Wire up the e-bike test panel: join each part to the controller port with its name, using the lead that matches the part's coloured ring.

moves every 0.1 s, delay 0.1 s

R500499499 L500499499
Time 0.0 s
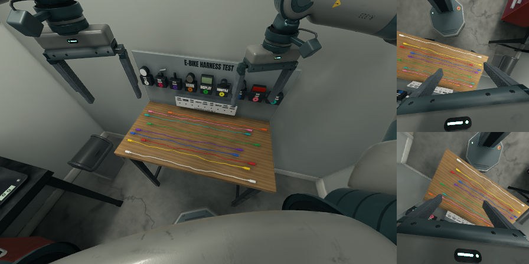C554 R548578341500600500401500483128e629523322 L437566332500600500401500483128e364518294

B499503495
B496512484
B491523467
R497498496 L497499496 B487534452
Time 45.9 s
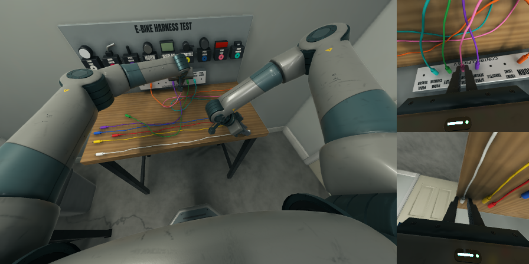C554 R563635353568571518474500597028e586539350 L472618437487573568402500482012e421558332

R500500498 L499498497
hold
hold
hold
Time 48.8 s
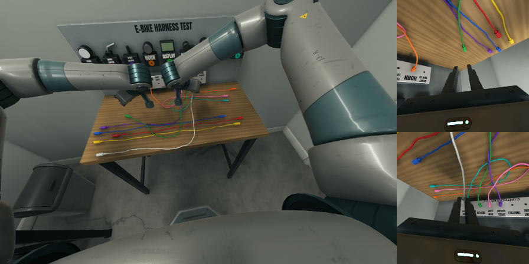C554 R491609403523571567405501531012e550521349 L407609373437570533455501411028e378537312

R439505523500481501500 L457509440499477500500e482478482
R439506523500481501500 L461512438499477500500e480490482
R439507523501481501500 L464514438499478500500e478499481
R439508524501481501500 L467517441499479500500
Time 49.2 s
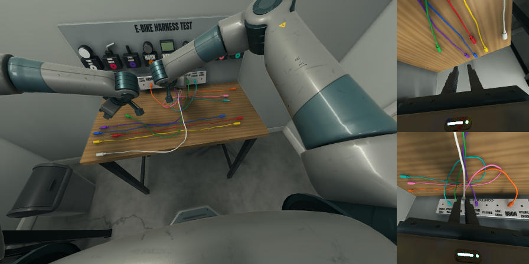C554 R470611411508571570401501510012e540526349 L393612353431571516478501402028e371532305

R441509524501482501500 L470520446499480500500
R444511524500483501500 L475523456499483500500
R449512524500484501500 L481523468499486500500
R457512521500487501500 L488520481499491500500
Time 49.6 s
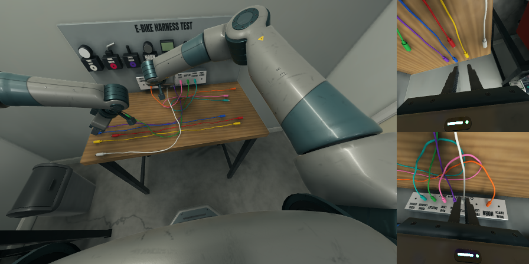C554 R451615419494571570400501491012e531533348 L384620338430571502498500400028e364538299

R466511518500490501500 L494515491
R477508513 L498509496
R485506508
hold
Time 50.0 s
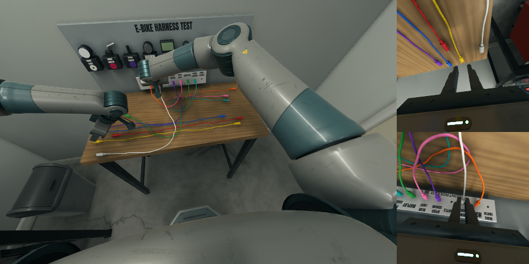C554 R441618425488571569402500482012e524539347 L382624336429571498502500400028e363541298

hold
R500500499
hold
hold
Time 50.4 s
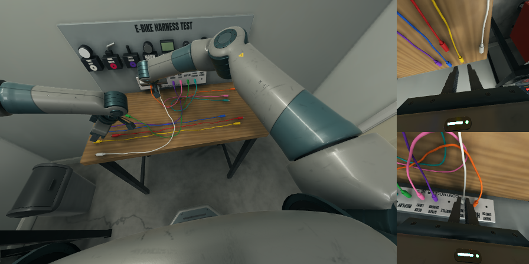C554 R440618425487571569402500482012e523540346 L382624336430571498502500400028e363541298

hold
hold
R502498499
R503498498 L502499500
R504497498 L503499500
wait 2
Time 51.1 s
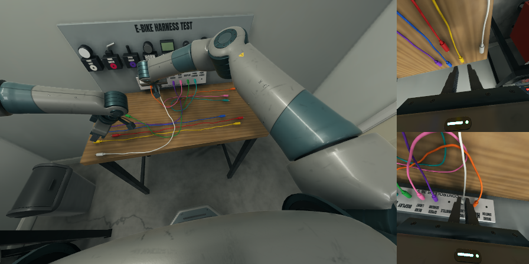C554 R441618425487571569402500482012e523540347 L383624336430571498502500400028e363541299

R501499498
hold
hold
R501499502 L495506500
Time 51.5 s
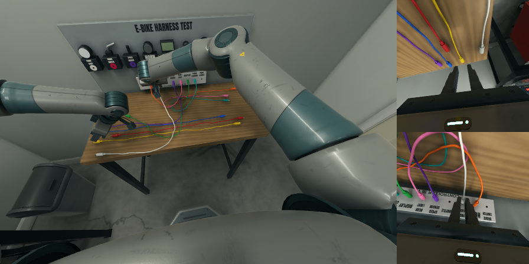C554 R441618425487571569402500482012e523540347 L383624336430571498502500400028e363541299

R500499506 L489514502e499507499
R499499511 L486523502e497511498
R498499513 L488526502e499514500
R498498515501500501500 L493523501e501513502
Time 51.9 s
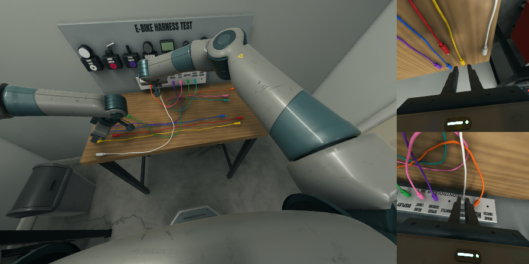C554 R440619428488571569402500482012e522542346 L379631337430571498502499400028e362544298

R499498517 L497517500
R499498515 L500510500501500500500
hold
hold
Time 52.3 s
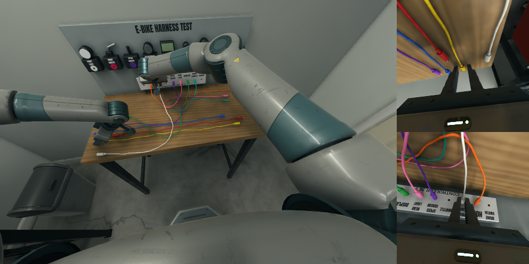C554 R439619430488572568402500482012e519544347 L378635338429571499502500400028e362547300

hold
L500500501
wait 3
L500501502
hold
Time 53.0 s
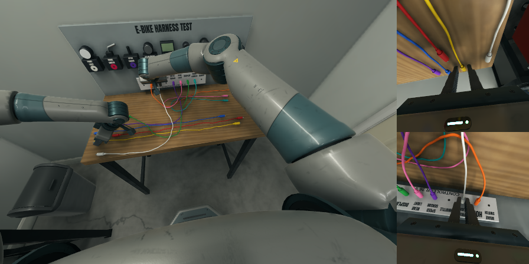C554 R439619430488572568402500482012e519544347 L377636338429571499502500400028e362547300

hold
L500500501
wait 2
R501499505 L501500500500500500472
R502499499 L501499499
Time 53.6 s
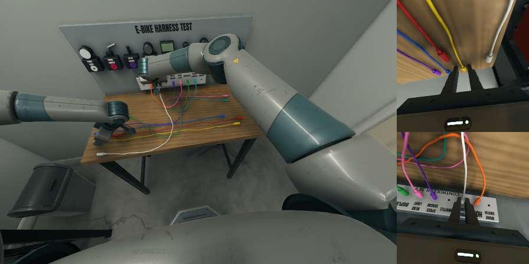C554 R439619430488572568402500482012e519544347 L377636338429571499502500400028e362547300

R502499498
hold
R501498498501500500500
hold
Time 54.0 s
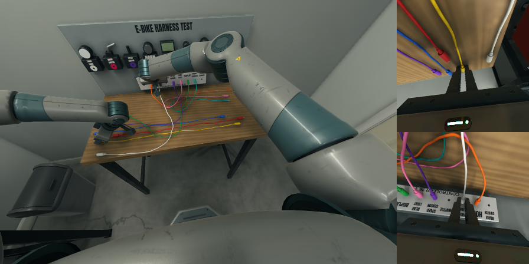C554 R440619429487571569402500482012e521542346 L378636337430571498502500400012e362547299

hold
hold
R502498498
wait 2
R502498498500500500516
hold
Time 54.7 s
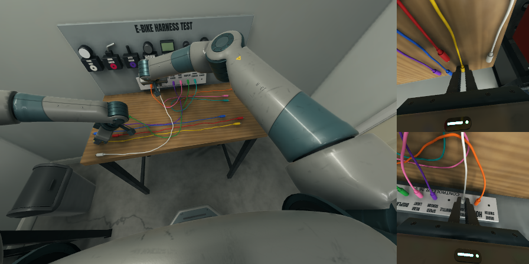C554 R440619429487571570402500482012e521542346 L378636337429571499502500400012e362546298

hold
hold
hold
R501499498
R502497497 L501498499
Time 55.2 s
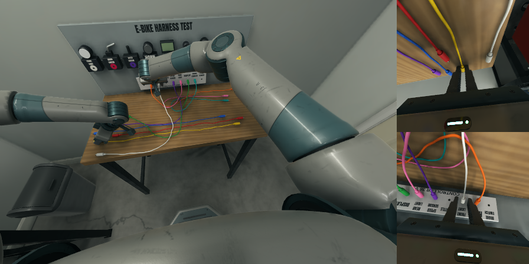C554 R440619429487571570402500482028e521542346 L378636337430571498502500400012e362547298

R505490492500501500500 L501488500500502500500
R511482486500503500500 L502476501500505500500
R524475475500509500500 L505458505500511500500
R538472467500516500500 L509445509500516501500e496466491
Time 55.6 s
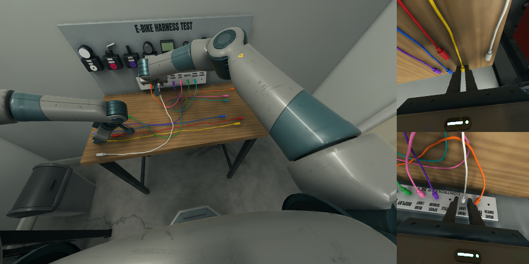C554 R442615426489571570401500484028e525537346 L378632337430571501499500400012e361543296

R551476462500521500500 L516440520500520501500e500461494
R560482462500524500500 L523443530500521501500e507462501
R565490464500525500500 L531456543500522500500e515471510
R568495466499526500500 L537469552500523500500e522480518
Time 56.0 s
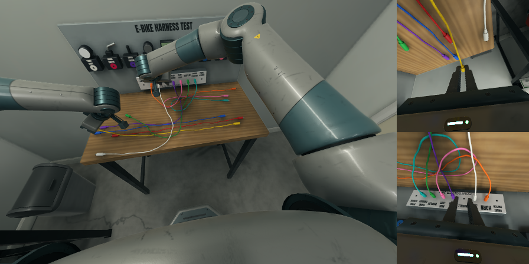C554 R455608416502570571400500503028e531528348 L382615343431571514480500402012e361533295

R569498466499526500500 L542483558500524500500e526488523
R569500466499526499500 L545491560501524500500e528493525
R569501466500526499500 L547497559501524500500
R569502466500526499500 L549500558501524500500
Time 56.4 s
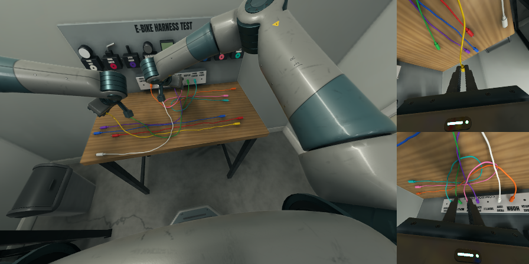C554 R477607405521571568405499531028e539523348 L394607361437571531455500411012e368527301

R569504466499526500500e523497503 L552502556501524500500
R569506466499526500500 L554503555501525500500
R568508466499526500500 L555503553501525500500e529504522
R568510466499526499500 L556505552500525500500e529505521
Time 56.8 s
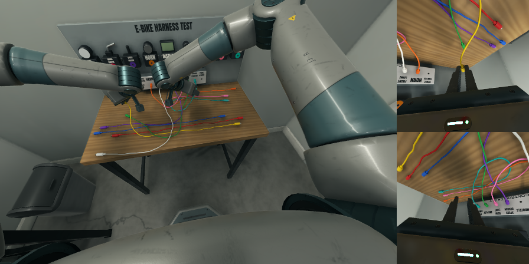C554 R502609393541571557420499559028e550521349 L413608382449571549430500428012e380528311

R568511466499527499500 L556506551500524500500e528508520
R568513467499527499500 L556507551500524499500e527511519
R568515469500526499500 L555508552501524499500e527513518
R568517471500526500500 L552510552501524499500e527513517
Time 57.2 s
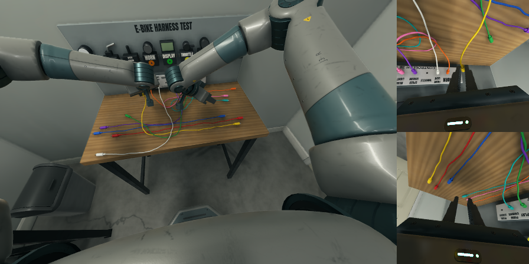C554 R521612384555571545437499578028e558522350 L428610398462571559415499447012e387529316

R566518476500525500500 L548512551501523500500
R562519481499523500500 L542514549501521500500
R553519488499520499500 L533514544501517499500
R543518493499516499500 L523514537501513499500
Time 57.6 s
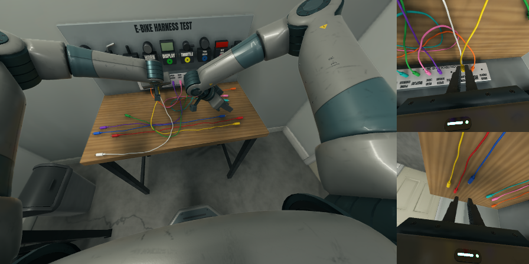C554 R545619375566571525464499593028e574528350 L446614417480571568404499473012e398535323

R530514497500511499500 L514511527
R520509499 L508509517
R510505500 L504505508
hold
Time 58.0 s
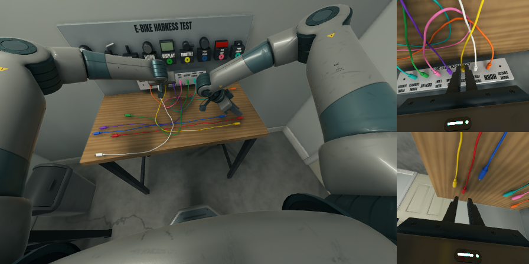C554 R555624374569571517476500597028e580531349 L451618426487571570402500482012e402539325

L499500500500500500500
hold
hold
hold
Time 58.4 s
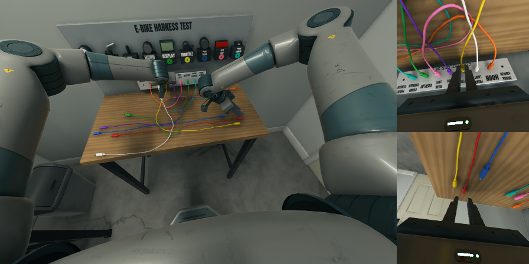C554 R555624374569570517476500597028e580531349 L451619427487571570402500482012e402539325

hold
hold
R498499499 L500498497
L500498496
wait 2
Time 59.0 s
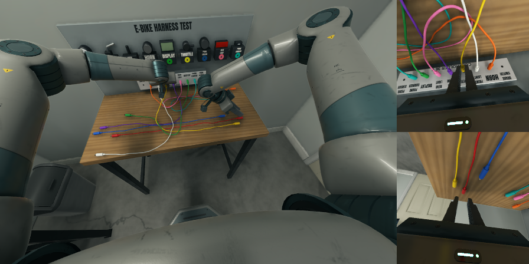C554 R555624374569570517476500597028e580531349 L451618426487571570402500482012e402539325

hold
R504507500 L499499502e505500502
R509515502 L498499506
R511524502 L497499511
R511526503 L498499514
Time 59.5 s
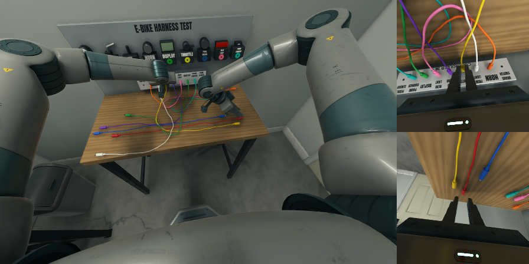C554 R557628375569571517476500597028e581534350 L451619427487571570402500481012e403539325

R506523502 L497499516
R503517501 L496498516
R500510500 L496498514
hold
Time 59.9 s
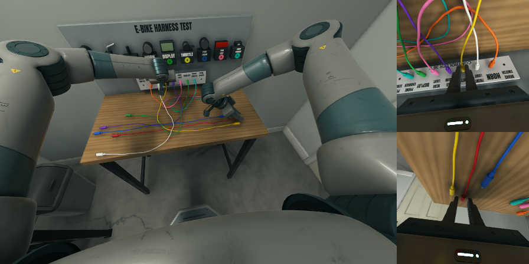C554 R559634376569570517476500597028e580538351 L451619431487572568402500481012e405540327

hold
L496498511
R500500501
hold
hold
